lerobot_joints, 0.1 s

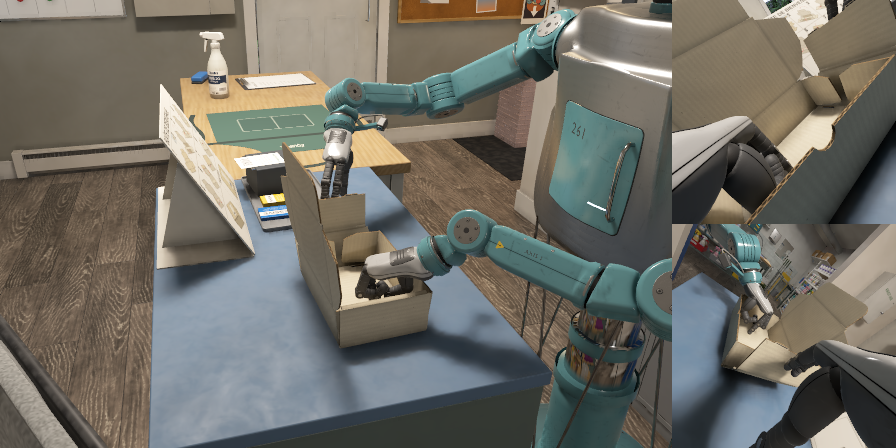R joints 45 47 -35 88 90 -63 -45, 530 -232 954, 10 19 -98, 45 86 21, 96, tips 15 -12 123, 21 105 124, 4 106 125. L joints 43 23 -61 96 11 -53 54, 535 25 865, 18 -22 -96, -94 26 -24, 0, tips 21 -44 81, 17 -47 124, 6 -43 75. Torso joints 341. Base. Camera 808 801 1430, -23 -86 -45, -97 26 0
{"right_j1.pos": 45.2, "right_j2.pos": 46.7, "right_j3.pos": -35.1, "right_j4.pos": 88.3, "right_j5.pos": 90.3, "right_j6.pos": -63.1, "right_j7.pos": -45.2, "right_grip.pos": 100, "right_thumb_x.pos": 15.3, "right_thumb_y.pos": -11.8, "right_thumb_z.pos": 122.9, "right_index_x.pos": 20.7, "right_index_y.pos": 105.2, "right_index_z.pos": 124.4, "right_middle_x.pos": 4.1, "right_middle_y.pos": 106.4, "right_middle_z.pos": 125.1, "left_j1.pos": 42.9, "left_j2.pos": 22.9, "left_j3.pos": -61.2, "left_j4.pos": 95.5, "left_j5.pos": 11.2, "left_j6.pos": -53.0, "left_j7.pos": 53.8, "left_grip.pos": 0, "left_thumb_x.pos": 20.7, "left_thumb_y.pos": -44.4, "left_thumb_z.pos": 80.7, "left_index_x.pos": 17.2, "left_index_y.pos": -47.4, "left_index_z.pos": 124.4, "left_middle_x.pos": 6.1, "left_middle_y.pos": -43.4, "left_middle_z.pos": 74.7, "t1.pos": 341.2, "forward.pos": 0.0, "left.pos": 0.0, "turn_left.pos": 0.0}

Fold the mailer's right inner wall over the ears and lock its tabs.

{"right_j1.pos": 49.2, "right_j2.pos": 44.2, "right_j3.pos": -37.5, "right_j4.pos": 87.7, "right_j5.pos": 88.4, "right_j6.pos": -66.5, "right_j7.pos": -43.2, "right_grip.pos": 100, "right_thumb_x.pos": 15.3, "right_thumb_y.pos": -12.2, "right_thumb_z.pos": 123.5, "right_index_x.pos": 21.1, "right_index_y.pos": 105.6, "right_index_z.pos": 124.0, "right_middle_x.pos": 4.1, "right_middle_y.pos": 106.5, "right_middle_z.pos": 125.1, "left_j1.pos": 42.9, "left_j2.pos": 22.6, "left_j3.pos": -61.5, "left_j4.pos": 94.5, "left_j5.pos": 11.5, "left_j6.pos": -52.5, "left_j7.pos": 53.7, "left_grip.pos": 0, "left_thumb_x.pos": 21.4, "left_thumb_y.pos": -44.4, "left_thumb_z.pos": 81.6, "left_index_x.pos": 16.3, "left_index_y.pos": -53.0, "left_index_z.pos": 126.3, "left_middle_x.pos": 6.1, "left_middle_y.pos": -43.4, "left_middle_z.pos": 74.6, "t1.pos": 340.9, "forward.pos": 0.0, "left.pos": 0.0, "turn_left.pos": 0.0}
